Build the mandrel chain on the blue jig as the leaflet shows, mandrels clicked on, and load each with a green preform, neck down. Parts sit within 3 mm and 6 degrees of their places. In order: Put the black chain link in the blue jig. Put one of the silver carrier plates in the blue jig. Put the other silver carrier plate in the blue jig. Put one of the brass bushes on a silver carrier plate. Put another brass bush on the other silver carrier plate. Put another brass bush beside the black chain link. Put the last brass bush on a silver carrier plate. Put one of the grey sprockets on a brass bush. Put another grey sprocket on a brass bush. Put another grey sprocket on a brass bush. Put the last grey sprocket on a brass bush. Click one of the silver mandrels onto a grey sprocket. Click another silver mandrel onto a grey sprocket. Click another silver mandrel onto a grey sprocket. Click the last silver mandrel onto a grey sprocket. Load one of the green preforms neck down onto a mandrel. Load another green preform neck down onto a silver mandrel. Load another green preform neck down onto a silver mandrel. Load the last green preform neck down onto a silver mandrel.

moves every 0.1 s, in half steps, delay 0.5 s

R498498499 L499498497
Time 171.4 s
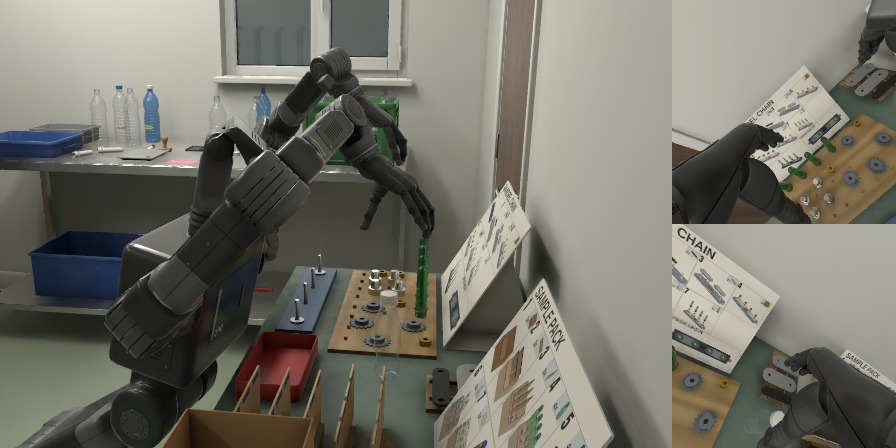C516 R531586559500600500596500472096t515488623i521606624m504606625r487607622l472604602e478555493 L523567630500600500404500528096t515512623i521394624m504394625r487393622l472396602e461566686

hold
Ri501500500r500489501l500498501
R497498497i502500500m501500500r500458494l502476507
Rm502500500r502437467l506446496
Rm502500500r503451448l507440467 L496498499
Ri501500500l505464455
Rl501491466
Rl500501485
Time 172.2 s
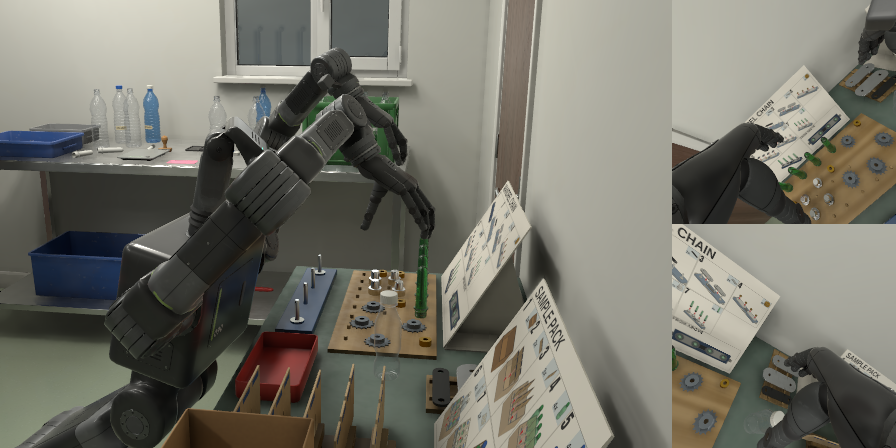C516 R531586559500600500596500472096t515488623i522605624m504606625r487588622l472596606e478555493 L523567630500600500404500528096t515512623i521394624m504394625r487393622l472396602e461566686

Rr500501495
R496490499e506500502 L494488498
R494472500501500498500r500500498e511496504 L492472500501500498500e487474502
R492458500r500500499e511484505 L492458500e480456502
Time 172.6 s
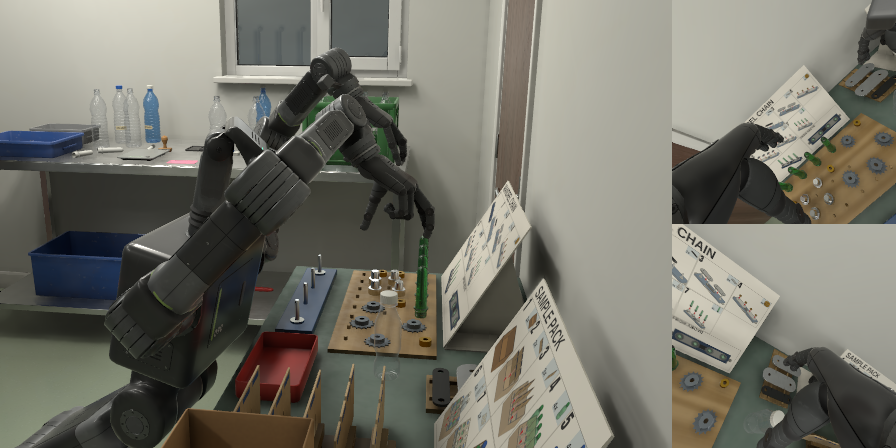C516 R530586559500600500596500472096t515488623i523605624m506606625r490539572l479537569e478555493 L523567630500600500404500528096t515512623i521394624m504394625r487393622l472396602e461566686

R494456498e508478507 L494456498e482450503
R501470498e509484505 L501468496e491458501
R505490497499500502500e513500504 L508488496499500502500e499476502
R505502497 Le502496501
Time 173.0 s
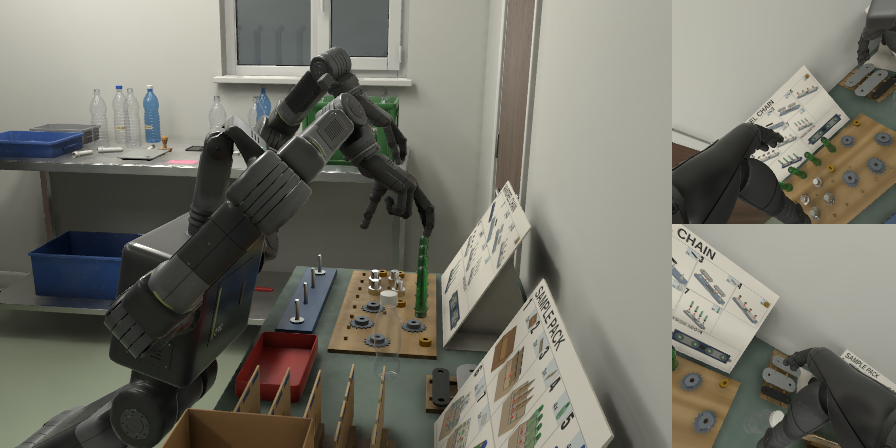C516 R530584559500600500596500472096t515488623i524605624m506606625r490540567l479539560e479555493 L523565631500600500404500528096t515512623i521394624m504394625r487393622l472396602e460564686

R503502497
hold
hold
hold
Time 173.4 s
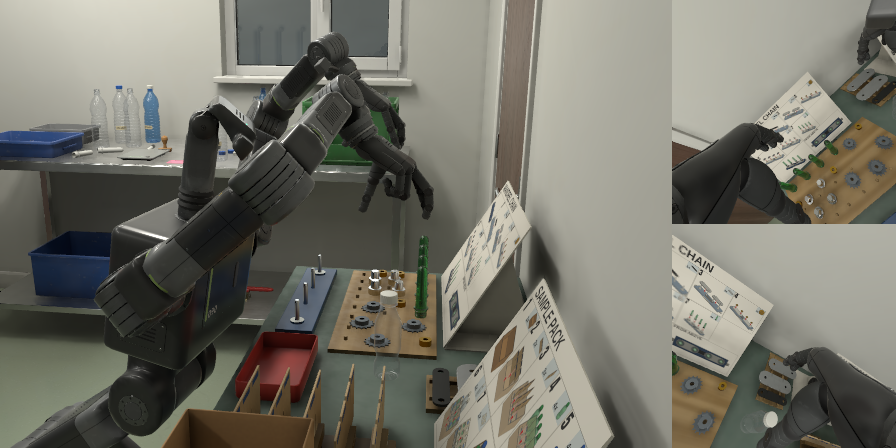C516 R530577559500600500596500472096t515488623i524605624m506606625r490540566l479539560e481552494 L522559630500600500404500528096t515512623i521394624m504394625r487393622l472396602e457555686

B498501503
B492503514
B483507530
B473511545
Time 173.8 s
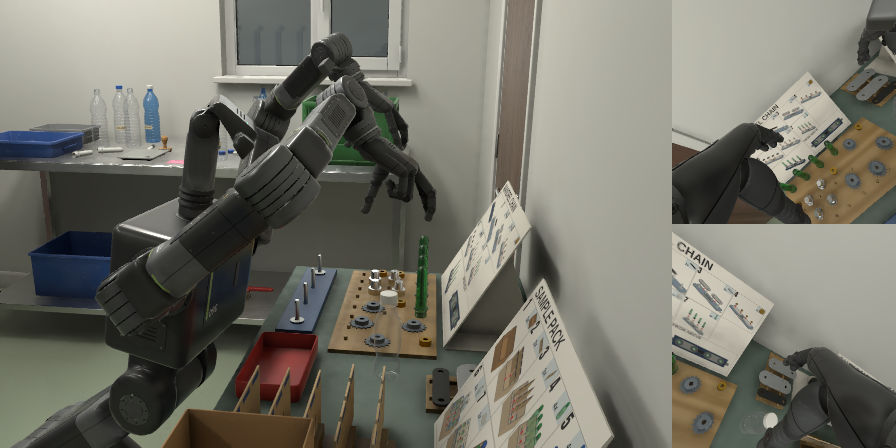C516 R531578559500600500596500472096t515488623i524605624m506606625r490540566l479539560e481553494 L523559630500600500404500528096t515512623i521394624m504394625r487393622l472396602e458555686

B465514558
B460515566
B458515570
B459515568
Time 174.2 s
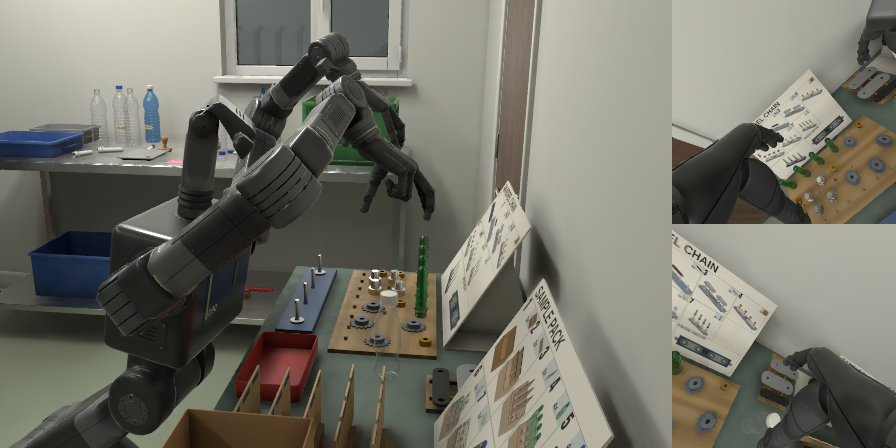C516 R529578565499600500597501476096t515488623i524605624m506606625r490540566l479539560e482553499 L519559636499600500403499524096t515512623i521394624m504394625r487393622l472396602e450555690

B463514563
B468512555
B475509542
B484506527
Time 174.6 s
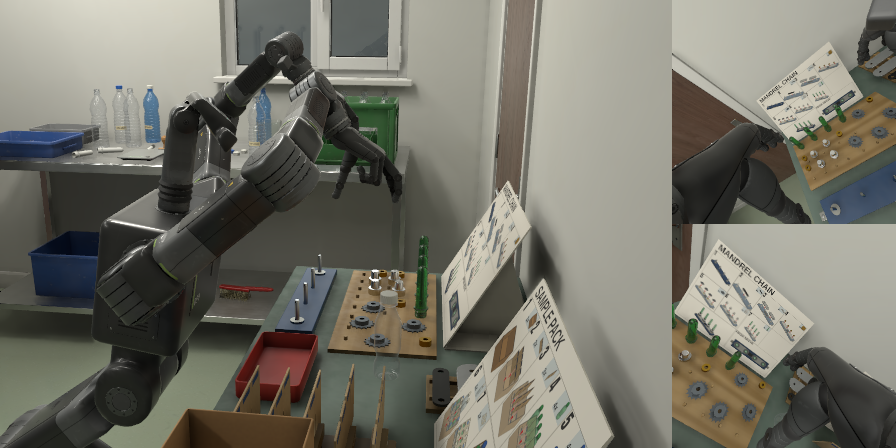C516 R512578597500600499600500495096t515488623i524605624m506606625r490540566l479539560e480552521 L488559665500600499400500505096t515512623i521394624m504394625r487393622l472396602e412555703

hold
hold
R513504493i500498501 B500500500
R516506474500502500500t500506501i500491501m500494500e493490475
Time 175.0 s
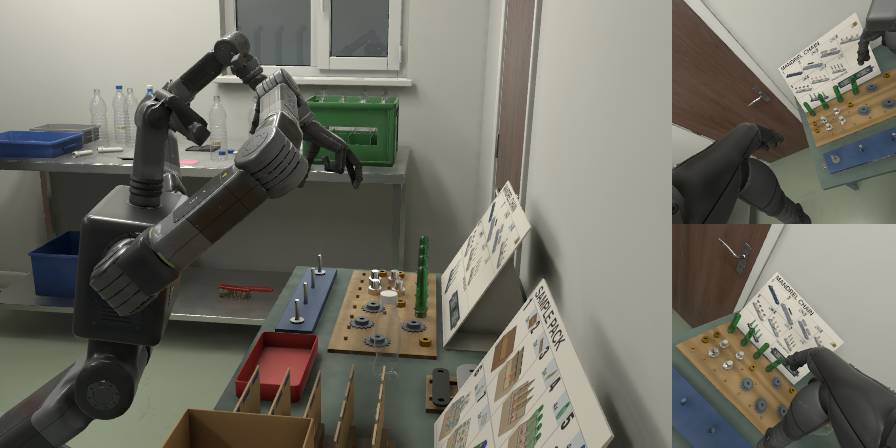C516 R495578619500600500599500511096t515488623i524605624m506606625r490540566l479539560e475553540 L460559682500600499401500489096t515512623i521394624m504394625r487393622l472396602e379555708

R524510451t500511501i500486501m500488500e487482446
R542518425500506500500t500511501i500488500m500488500e491490422
R559528411500510500500t500512500i500490500m500488500e503510421
R569534406499514502500t500512500i500489500m500488500e511526424
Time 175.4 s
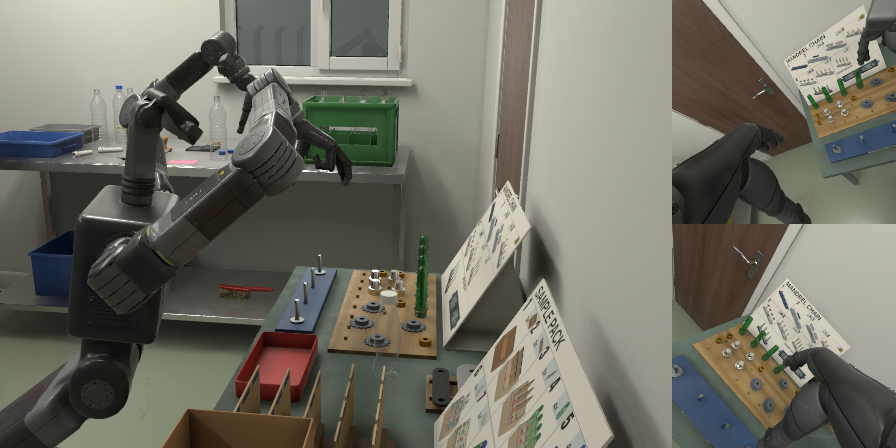C516 R494578621500600500599500513096t515488623i524605624m506606625r490540566l479539560e474553541 L458559683500600500401500487096t515512623i521394624m504394625r487393622l472396602e375555708

R569534411499514502500t500512500i500489500m500488500
R571534413500516500500t500512500i500489500m500488500
R570536417500514500500t500511500i500495500m500490500
R571538419500514500500t500503500i500495500m500495500
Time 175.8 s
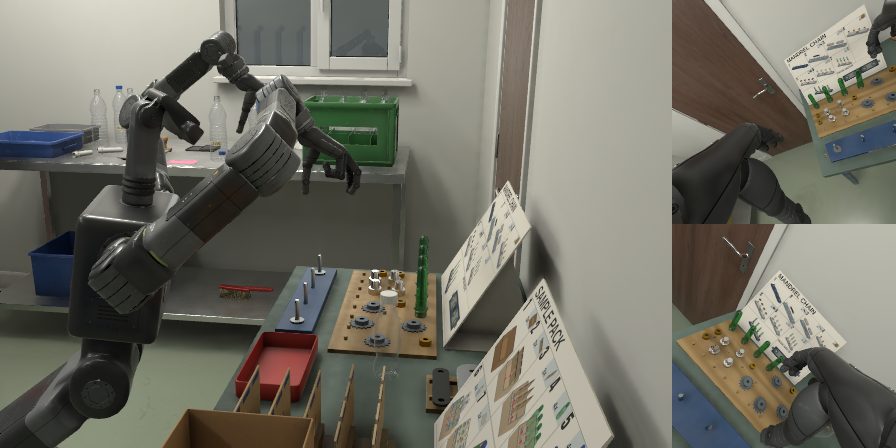C516 R502582608500600500600500509074t515501624i524589626m506592625r490540566l479539560e473552528 L456559684500600499401500487096t515512623i521394624m504394625r487393622l472396602e374555708

R573540420500514500500t500502500m500497500
R575542421500512500500t500503499i500497499m500498499l500501499
R572544422500508500500t501518496i499491498m500490497r500501498l500501498
R570546421500506500500t500501500i500499500m500499500r500501500l501500500
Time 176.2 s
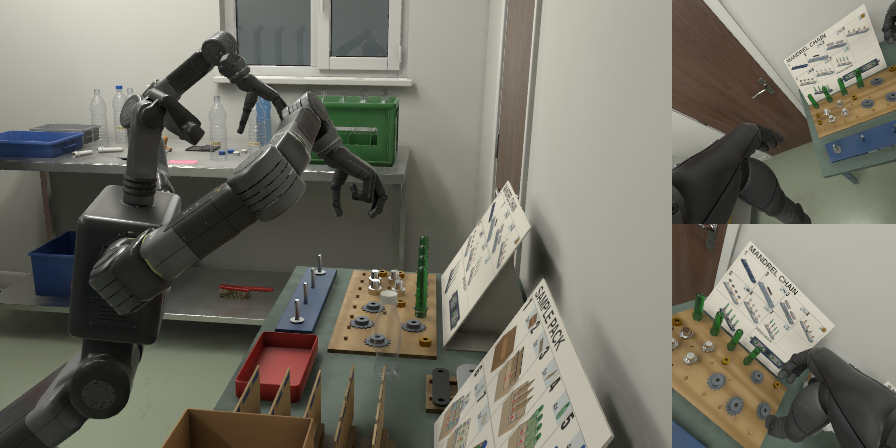C516 R516590590499600500600501499045t515516624i524576626m506577625r490540566l479539560e476559514 L457559684500600499401500487096t515512623i521394624m504394625r487393622l472396602e375555708

R567546418500506500500t500497501i500503501r500500501l500500501
R561548416l500500501
R556550413
R547552410500500500500m500501500
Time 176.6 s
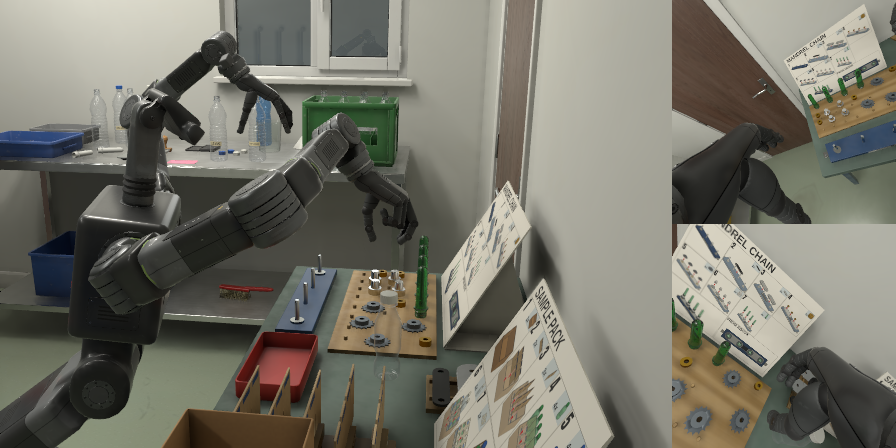C516 R530598576498600500600502491037t515520624i524572625m506573625r490540566l478539559e477565507 L457559684500600500401500486096t515512623i521394624m504394625r487393622l472396602e375555708

R540552405
R526556403502500501500
R514562406
R504572413
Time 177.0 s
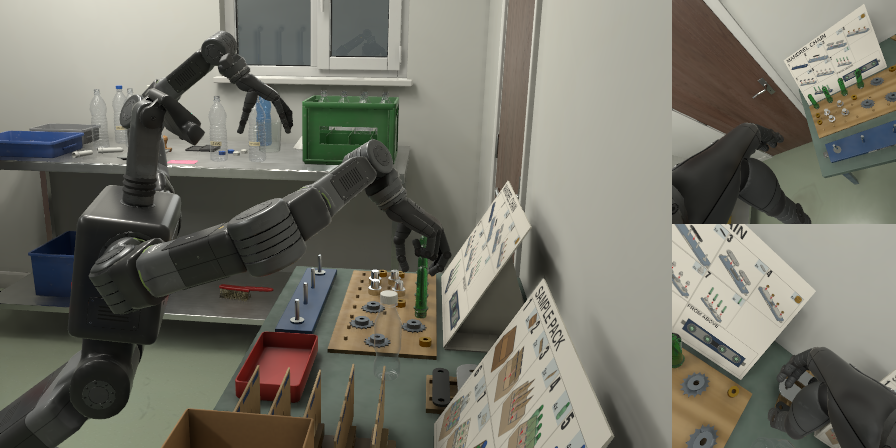C516 R545609558498600500599502488037t515521624i523573626m506573625r490540566l479539560e477575496 L457559684500600500401500487096t515512623i521394624m504394625r487393622l472396602e375555708

R497580428500502500500
R494582450
R496574474
R497548491
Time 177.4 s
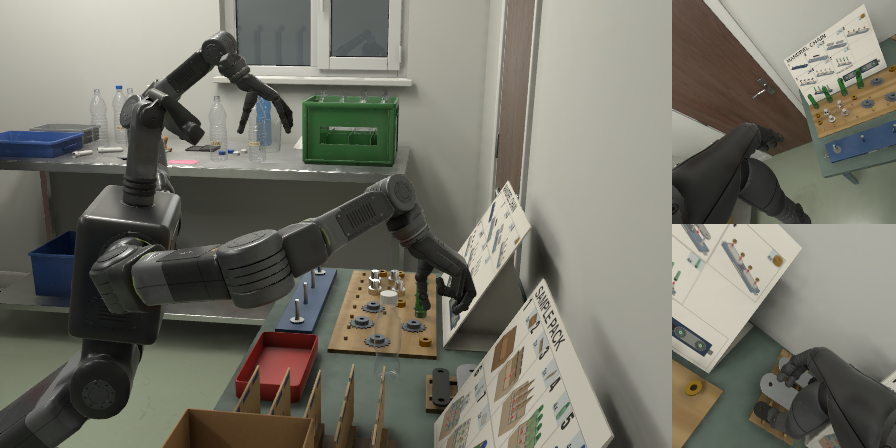C516 R551620540497600501599503488038t515521624i523573626m506573625r490540566l479539560e474582488 L457559684500600500401500487096t515512623i521394624m504394625r487393622l472396602e375555708

hold
hold
hold
hold
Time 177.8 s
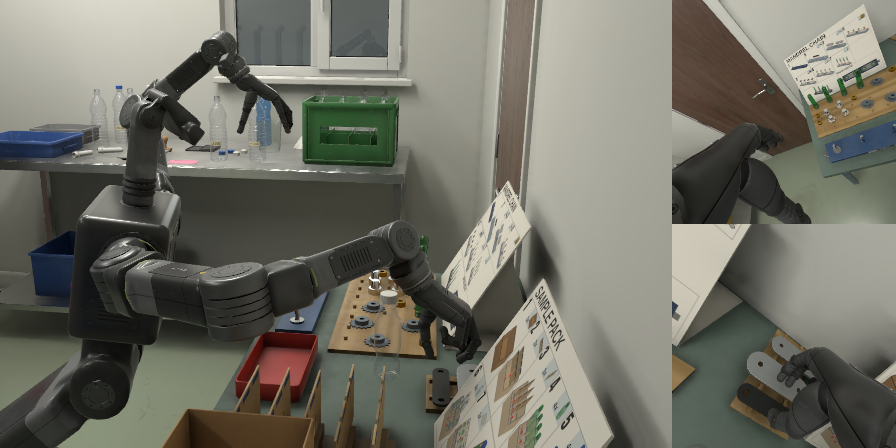C516 R551638527497600501599503488038t515521624i523573626m506573625r490540566l479539560e468592478 L457559684500600500401500487096t515512623i521394624m504394625r487393622l472396602e375555708

hold
R498496499
hold
R498496499
hold
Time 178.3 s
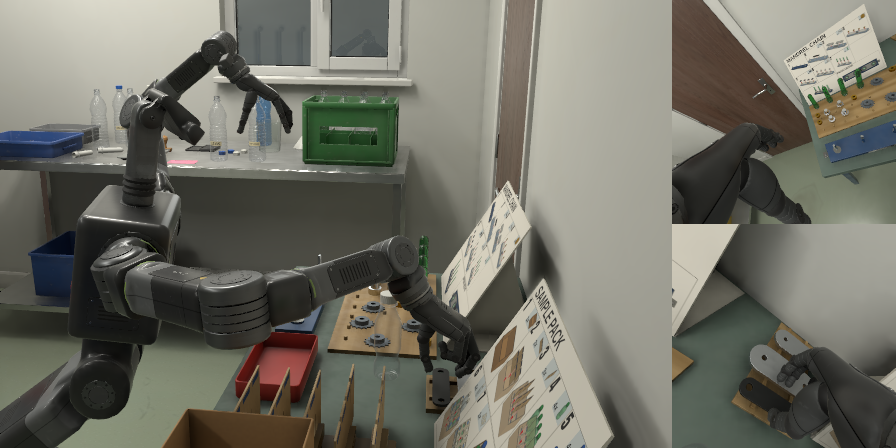C516 R551640527497600501599503488038t515521624i523573626m506573625r490540566l479539560e468593478 L457559684500600500401500487096t515512623i521394624m504394625r487393622l472396602e375555708

hold
R496500499
R494502500
R490504499
R487504500
R487506500
R489506501
R492506500
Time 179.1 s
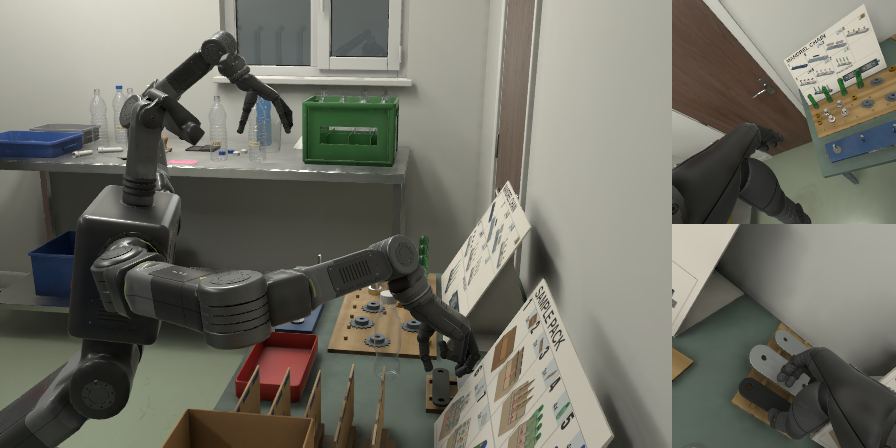C516 R551640527497600501599503488038t515521624i523573626m506573625r490540566l479539560e467593477 L457559684500600500401500487096t515512623i521394624m504394625r487393622l472396602e375555708

R496506501
R498508499
R500508500
R498508499
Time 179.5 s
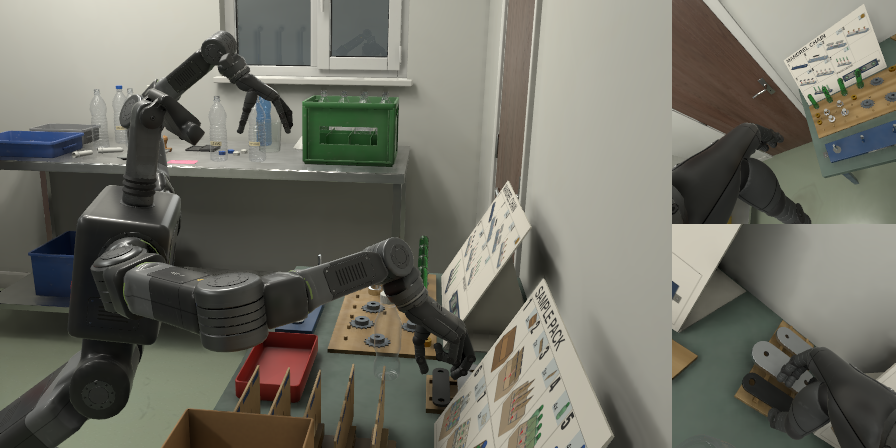C516 R549642527497600500599503487038t515521624i523573626m506573625r490540566l479539560e466594476 L457559684500600500401500487096t515512623i521394624m504394625r487393622l472396602e375555708

R498508499
R496506501
R494502500
R489500501
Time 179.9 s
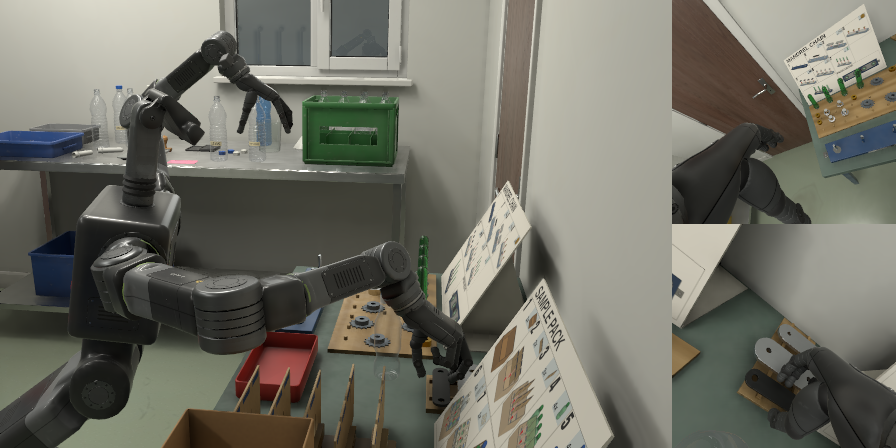C516 R548644527497600501599503487038t515521624i523573626m506573625r490540566l479539560e466595476 L457559684500600500401500487096t515512623i521394624m504394625r487393622l472396602e375555708

R487500500
R487500500 L498498499
R489500501i501500499
R489500501
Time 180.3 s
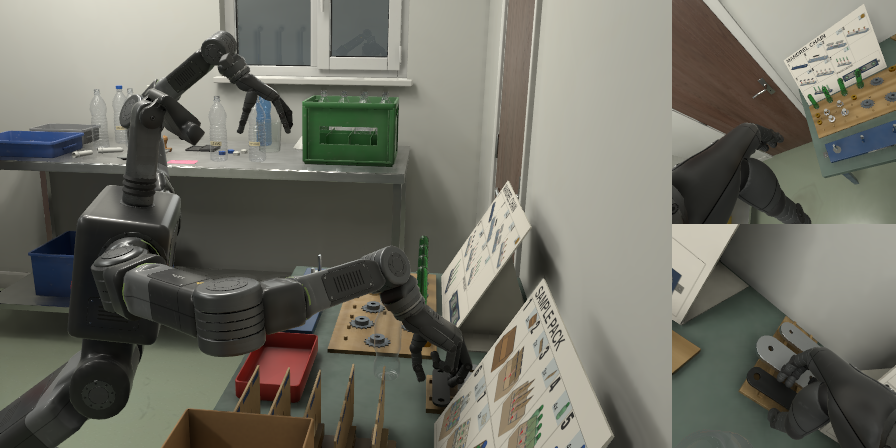C516 R548645527497600501599503488038t515521624i523573626m506574625r490540566l479539560e466595476 L457559684500600500401500487096t515512623i521394624m504394625r487393622l472396602e375555708

R489500501
R493498502
R498496499i499500501m501498501
R504496499
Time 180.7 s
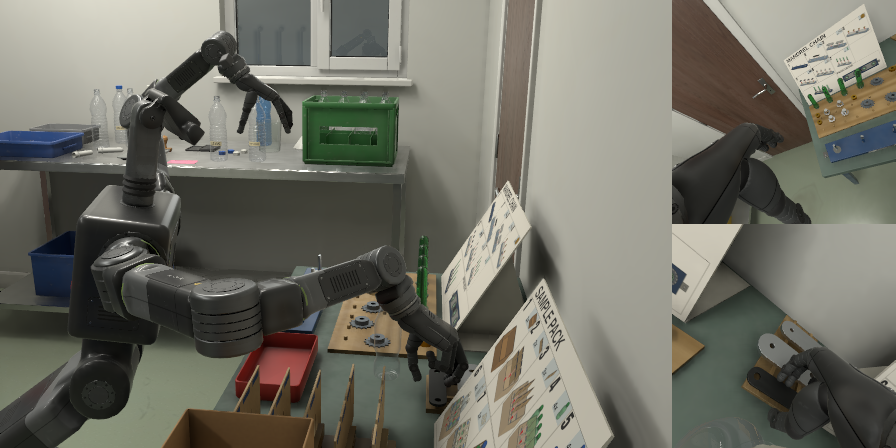C516 R546645527497600501599503487038t515521624i523573626m506574625r490540566l479539560e465595475 L457559684500600500401500487096t515512623i521394624m504394625r487393622l472396602e375555708

R506498500
R504504501
R500508500m499501499e500498500
R498508499e498494499
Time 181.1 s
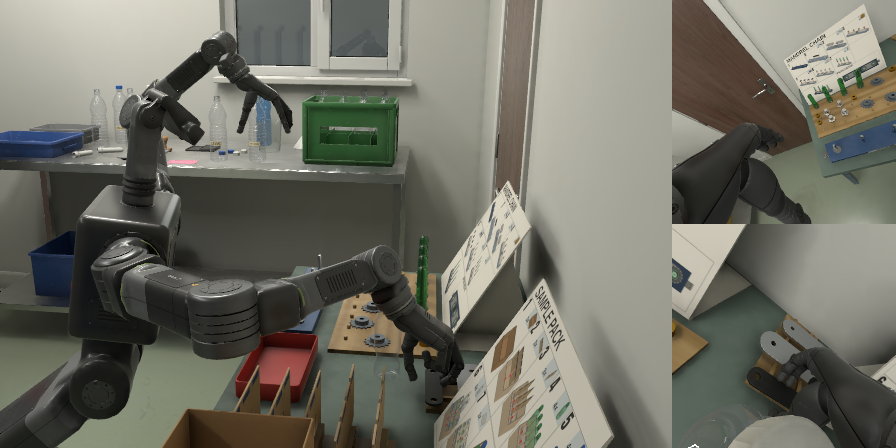C516 R544645527497600500599503488038t515521624i524573625m506574625r490540566l479539560e464595474 L457559684500600500401500487096t515512623i521394624m504394625r487393622l472396602e375555708

R498508499
R500506500
hold
hold
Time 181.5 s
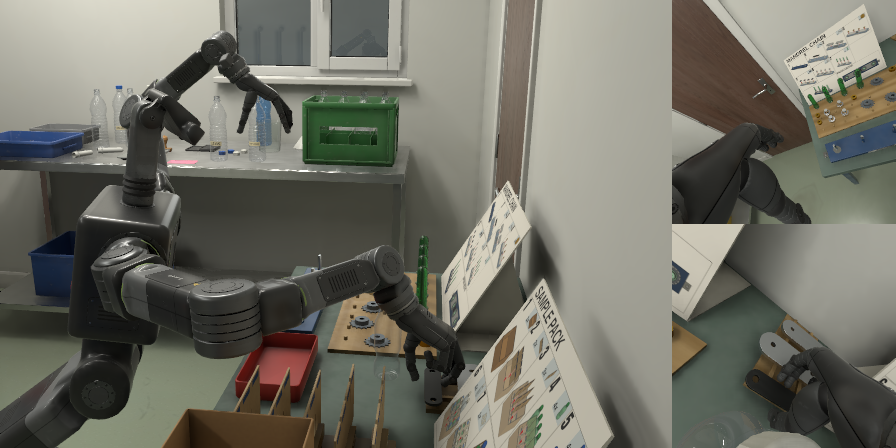C516 R545645527497600501599503487037t515521624i523573626m507572626r490540566l479539560e465595475 L457559684500600500401500487096t515512623i521394624m504394625r487393622l472396602e374555708

hold
Rt500503500i500495499m500497500
Rt500504500i500494499m500496500
Rt500504500i500495500m500496500
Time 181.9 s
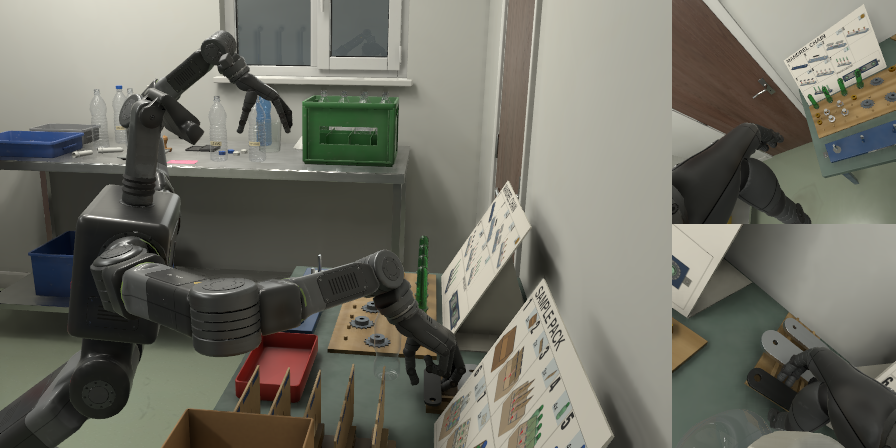C516 R545647527497600501599503488038t515521624i523573626m506573625r490540566l479539560e465595475 L457559684500600500401500487096t515512623i521394624m504394625r487393622l472396602e374555708

Rt500504500i500496500m500496500
Rt500504500i500496500m500496500
Rt500499500i501500500m500499500
Rt500504499i500498499m500499499r500500499l500500499
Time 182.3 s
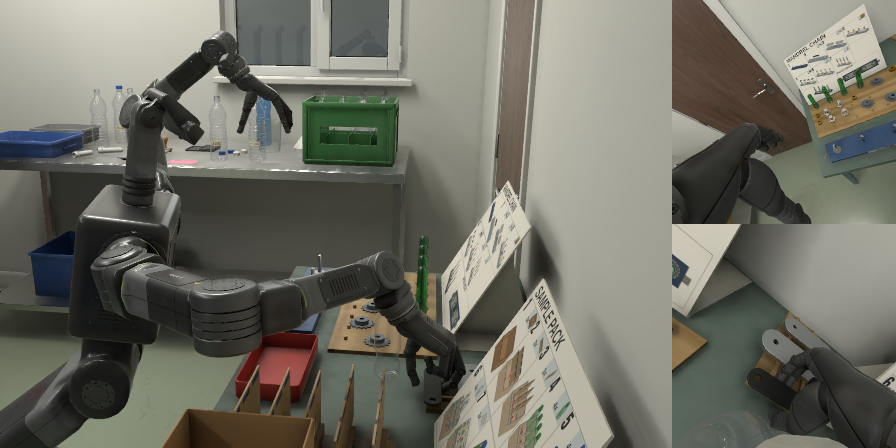C516 R545648527497600501599503488032t515523624i523570625m506571625r490540566l479539560e465595475 L457559684500600500401500487096t515512623i521394624m504394625r487393622l472396602e374555708

R498498499t501510498i499496499m500497499r500500497l500500497
Rt501515496i499494498m500494498l501500497
Rr500500497
R498488499i499493499m500493498r500500497l501501498
R498462499r500500497l501500498
R499434502i499492498r500500497l500500498
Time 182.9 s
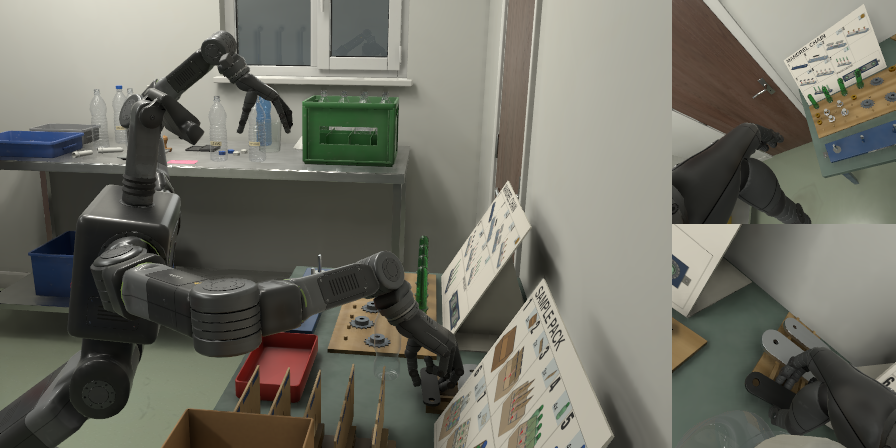C516 R545648527497600501599503488028t515525624i524567625m506568625r490540566l478539559e465595475 L457559684500600500401500487096t515512623i521394624m504394625r487393622l472396602e374555708

R499412504r500500497l500500498
R497402503
R494392506t501513497r500501498l500501498
R491390516
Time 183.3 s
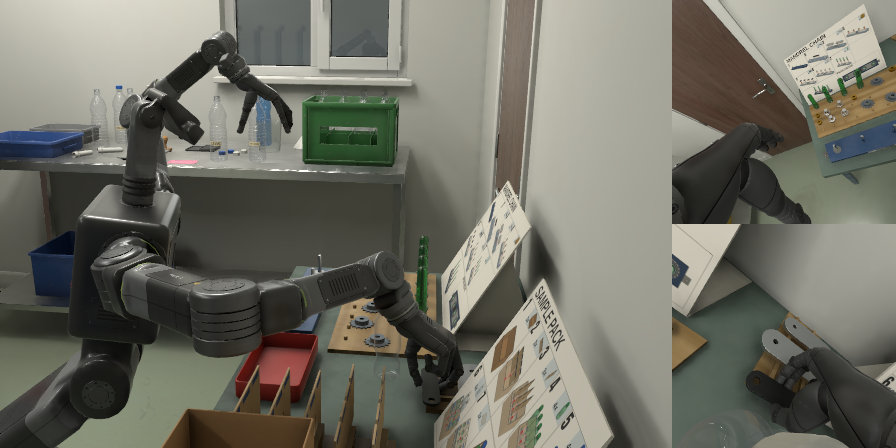C516 R545647527497600501599503487026t516527624i524567625m506568625r490540562l479540556e465595475 L457559684500600500401500487096t515512623i521394624m504394625r487393622l472396602e374555708

R485390529
R476398545r499501498l500501499e508448528
R464414562
R456436576
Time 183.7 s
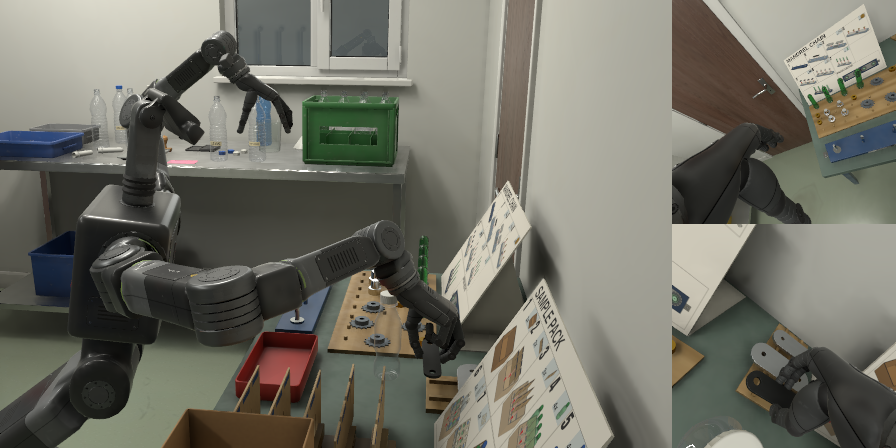C516 R545629527497600501599503487025t515526624i523566625m506567625r491540559l479540553e465588476 L457559684500600500401500487096t515512623i521394624m504394625r487393622l472396602e374555708

R448462588r500502499l500500499
R444484592
R441504595
R442514593
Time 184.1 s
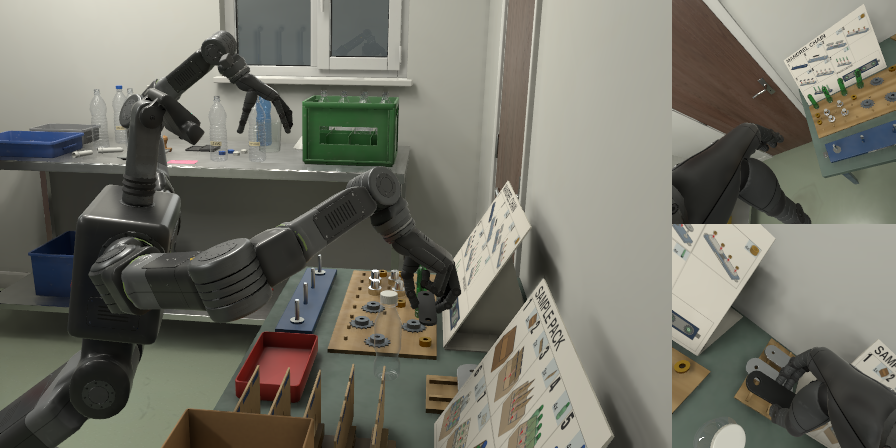C516 R542610533497600501599503488026t515526624i523566625m506567625r490541557l479541552e466581480 L457559684500600500401500486096t515512623i521394624m504394625r487393622l472396602e374555708

R440520592
R439524588e523480553
R439528590e522478557
R439532588e524480566
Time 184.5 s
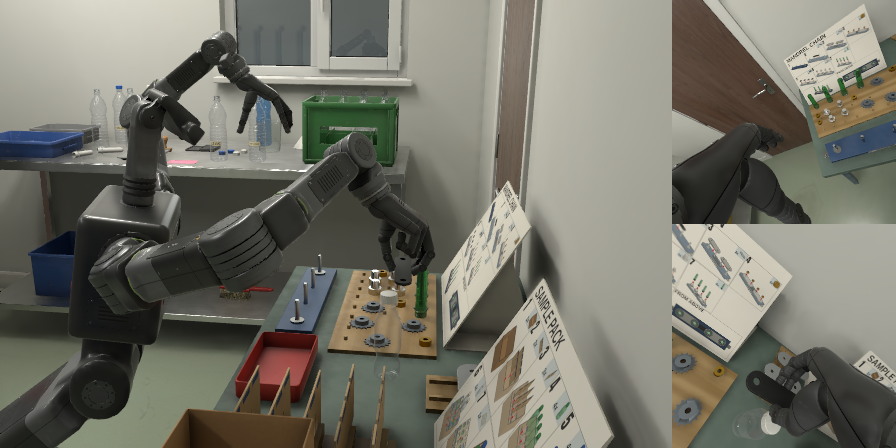C516 R531601553497600500599503487026t515526624i523566625m506567625r490543556l478541551e471573489 L457559684500600500401500486096t515512623i521394624m504394625r487393622l472396602e375555708

R439534588
R442534587
R445536590
R449536589
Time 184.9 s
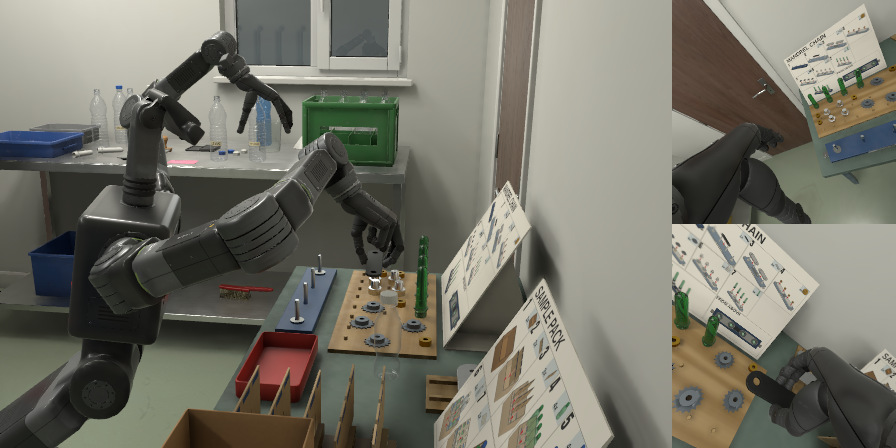C516 R519606572497600500599503487026t515526624i523566625m506567625r490543556l478541551e476569500 L457559684500600500401500487096t515512623i521394624m504394625r487393622l472396602e375555708

R453538592
R455536593
R456538595
R458536594
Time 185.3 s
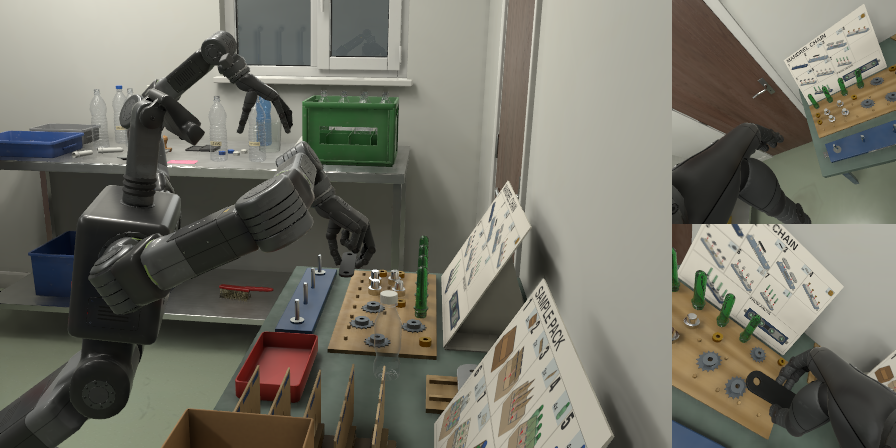C516 R506613590497600500599503487026t515526624i523566625m506567625r490543556l478541551e481567516 L457559684500600500401500486096t515512623i521394624m504394625r487393622l472396602e375555708

R461538593e492508606
R463538591
R470540578
R476534557
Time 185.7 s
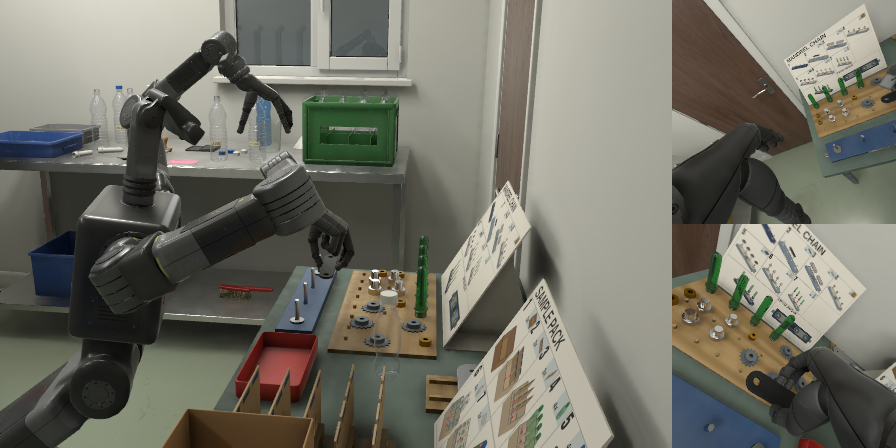C516 R497622610497600500599503487026t515526624i523566625m506567625r490543556l478541551e484567537 L457559684500600500401500486096t515512623i521394624m504394625r487393622l472396602e375555708

R487518529
hold
hold
hold
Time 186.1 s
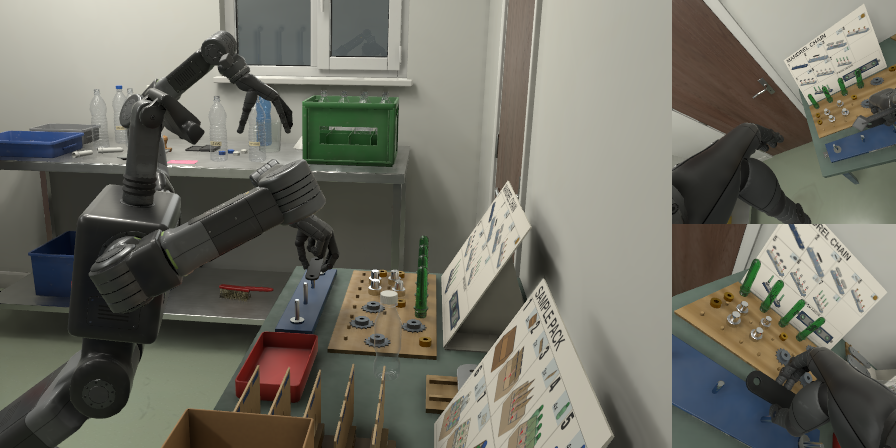C516 R489630630497600500599503487026t515526624i523566625m506567625r490543556l478541551e482570558 L457559684500600500401500487096t515512623i521394624m504394625r487393622l472396602e374555708

hold
hold
R501498498500502500500
R501496496498504499500
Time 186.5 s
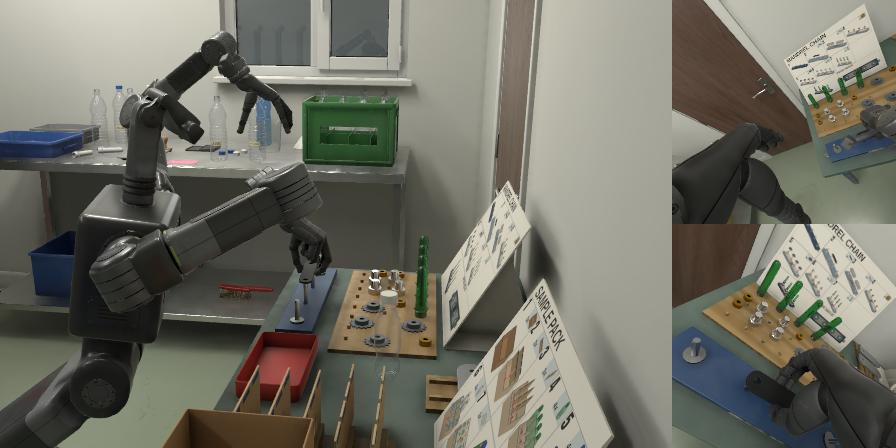C516 R487634636497600500599503487026t515526624i523566625m506567625r490543556l478541551e481572562 L457559684500600500401500487096t515512623i521394624m504394625r487393622l472396602e374555708

R501496496496506501500
R501496496496506501500
R501498496496504501500
R501502496
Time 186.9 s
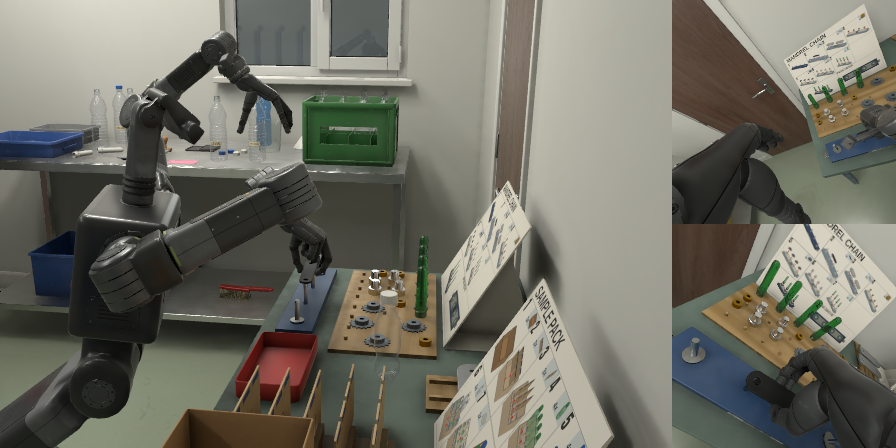C516 R487634636497600501599503487026t515526624i523566625m506567625r490543556l478541551e481572562 L457559684500600500401500487096t515512623i521394624m504394625r487393622l472396602e374555708

R501506496
R499506497
hold
hold
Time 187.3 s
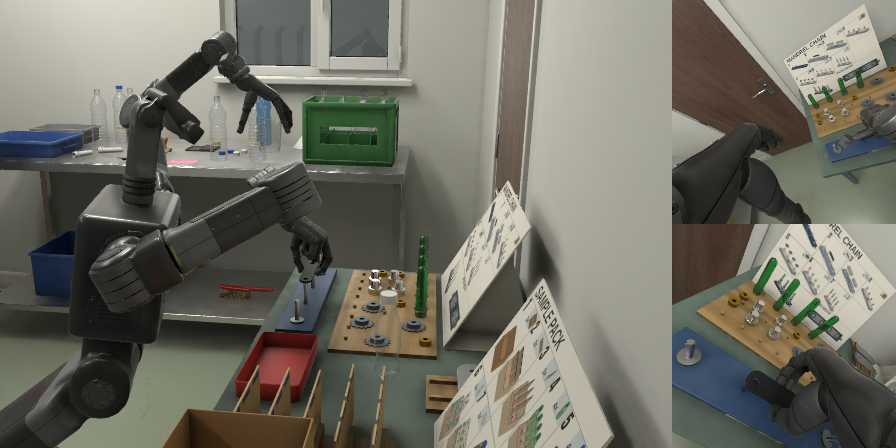C516 R488634635497600498599503484026t515526624i523566625m506567625r490543556l478541551e481572564 L457559684500600500401500487096t515512623i521394624m504394625r487393622l472396602e374555708

hold
hold
hold
R499498496
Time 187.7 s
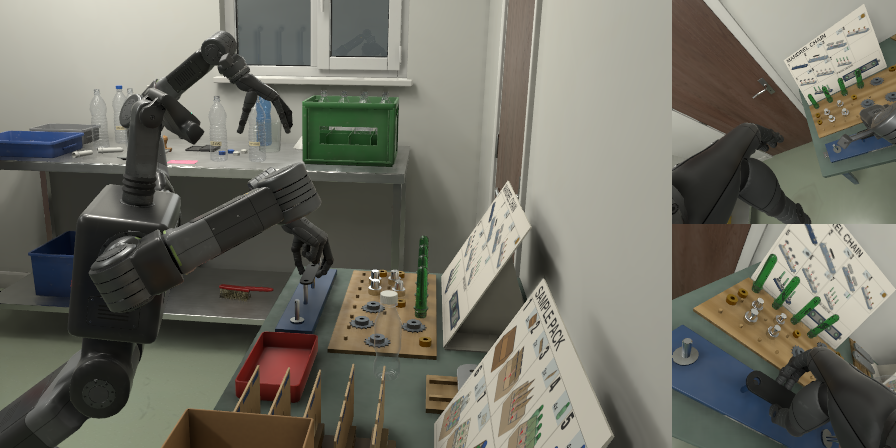C516 R488635635496600497599503483026t515526624i523566625m506567625r490543556l478541551e481572564 L457559684500600500401500487096t515512623i521394624m504394625r487393622l472396602e374555708

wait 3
R499500497
R499504497t502514497i499494499e506514502
R499508497e508520502
R501508498e509524505
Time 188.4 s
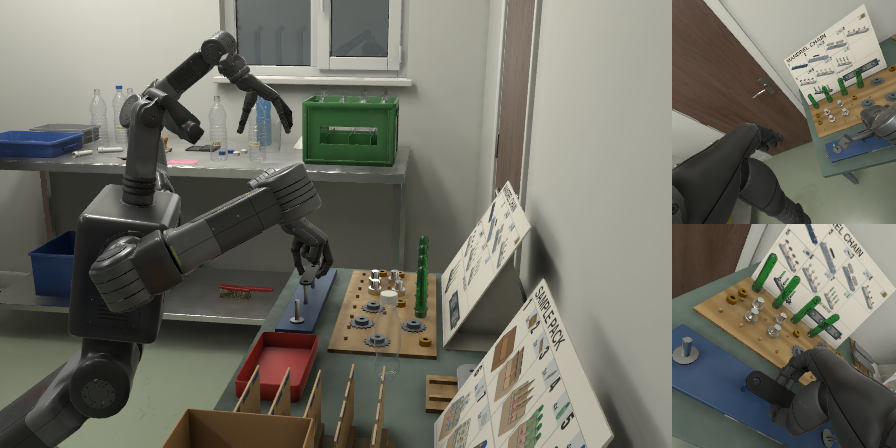C516 R488635635496600497599503483026t515526624i523566625m506567625r490543556l478541551e481572564 L457559684500600500401500487096t515512623i521394624m504394625r487393622l472396602e374555708

R501510498e506522506
R501508498
R499510497
R499510497
R499510497
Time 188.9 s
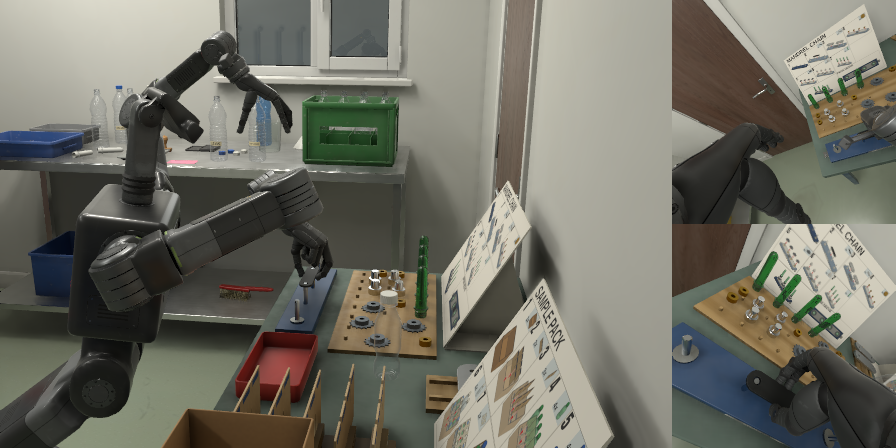C516 R488637635496600497599503483026t516526624i523567625m506567625r490543556l478541551e482574564 L457559684500600500401500486096t515512623i521394624m504394625r487393622l472396602e374554708

R499510497
R499510497
R499510497
R500508500
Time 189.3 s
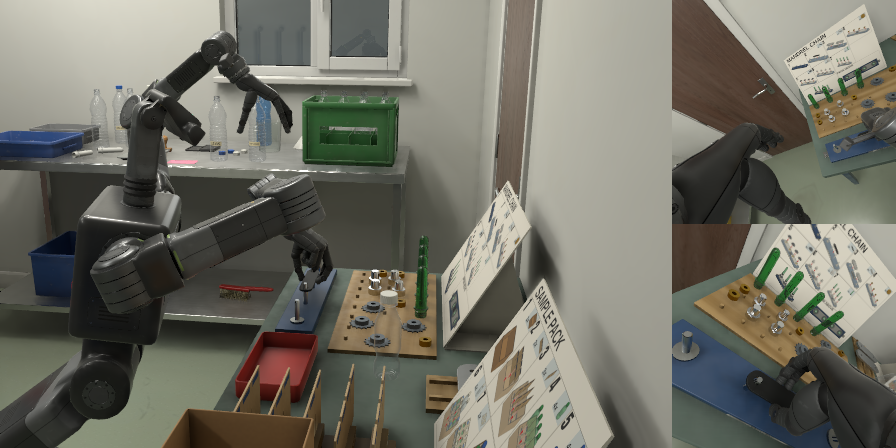C516 R488639635497600497599503483026t516526624i523566625m506567625r490543556l478541551e483577564 L457559684500600500401500486096t515512623i521394624m504394625r487393622l472396602e375555708

R500508500e505520504
R499510497e506528506
R499510497500502500500e508528502
R501510498e503516503
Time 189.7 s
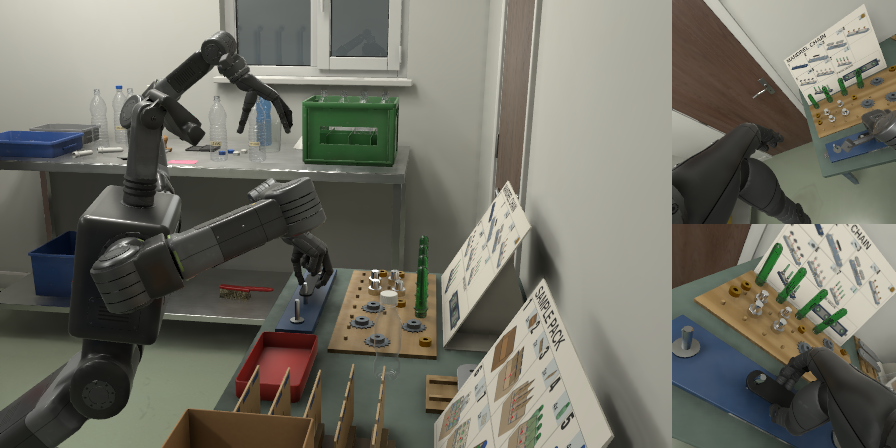C516 R488642635496600497599503483026t516526624i523566625m506567625r490543556l478541551e484579564 L457559684500600500401500487096t515512623i521394624m504394625r487393622l472396602e375555708

R501510498e501510504
R499506497e502508501
R499502497e502508501
Re499500502
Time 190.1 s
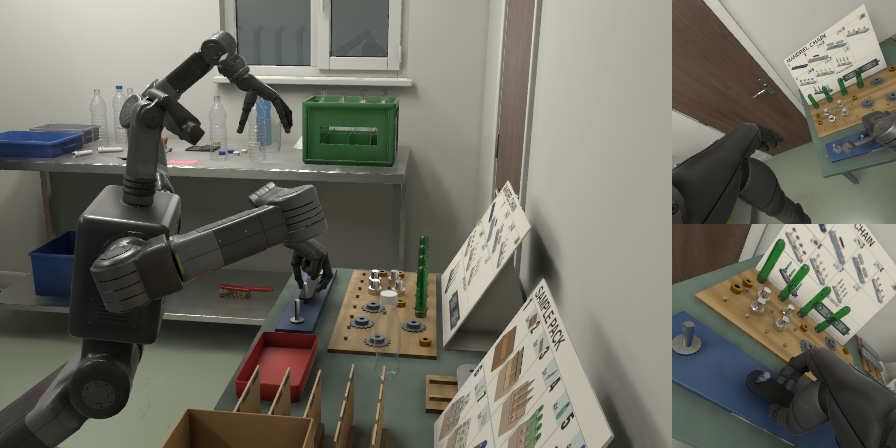C516 R488644635496600497599503483026t516526624i523566625m506567625r490543556l478541551e485582564 L457559684500600500401500487096t515512623i521394624m504394625r487393622l472396602e375555708

hold
hold
R499500497t501510498i500495499m499495498
R499502497t500503499i500498499m500498499
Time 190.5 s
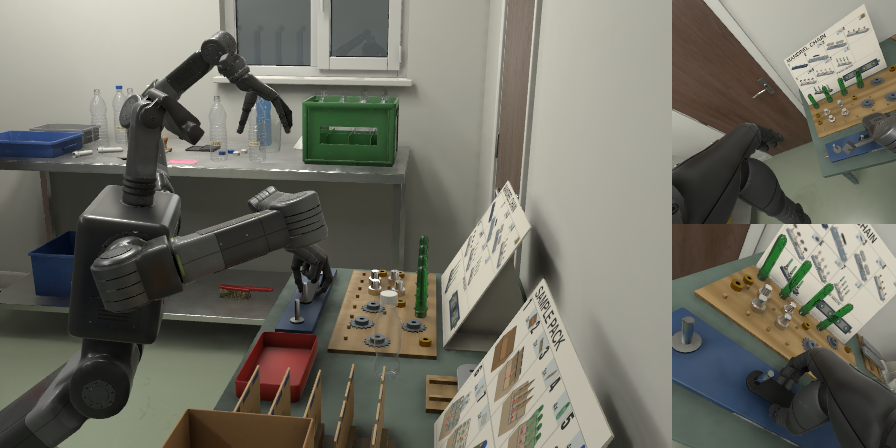C516 R488646635497600497598503483026t516526624i523566625m506567625r490543556l478541551e485585565 L457559684500600500401500487096t515512623i521394624m504394625r487393622l472396602e375555708

Rt500499500i500501500m500501500
R499496497t500499500i500502500m500502500
R499472497t500499500i500503500m500502500
R501444496t500498500i500504500m500503500
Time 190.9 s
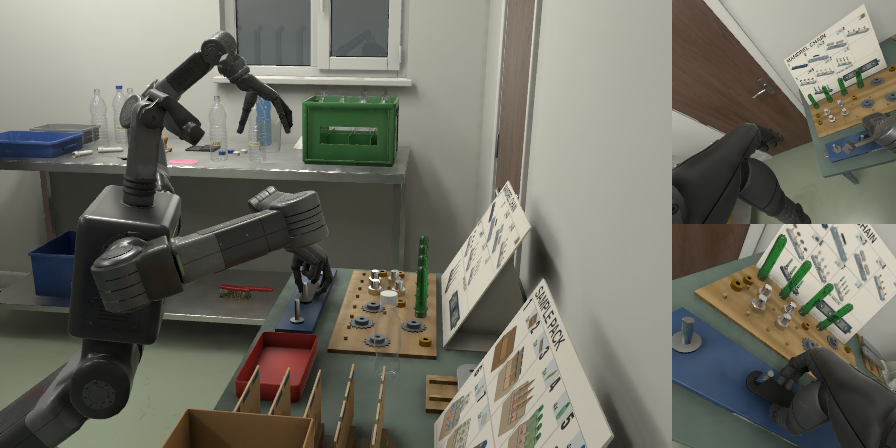C516 R488646635497600497598503482026t516526624i523566625m506567625r490543556l478541551e485585565 L457559684500600500401500487096t515512623i521394624m504394625r487393622l472396602e375555708

R512428483t500493500i500509500m500508500r500499502l500499501
R526432464t500488500i500513500m500513500r500498506l501498505
R545452441501498498500t500486500i500514500m500514500r500498504l501499504
R560472422r500499506l501499506e508468414
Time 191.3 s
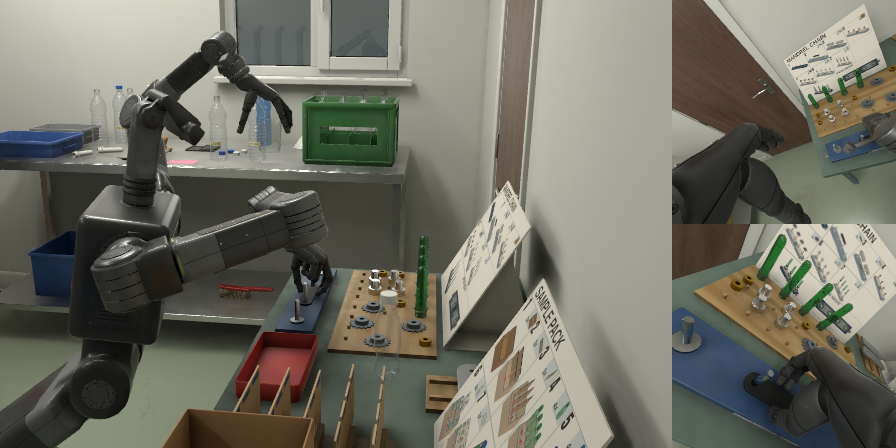C516 R488644635497600497598503483029t516524624i523568625m506569625r490543556l478541551e485584565 L457559684500600500401500487096t515512623i521394624m504394625r487393622l472396602e375555708

R569488412r500499505e509474404
R569494411l500499504e508490406
R569500412i500501500r500500502l500500502e507504408
R568504414503498499500
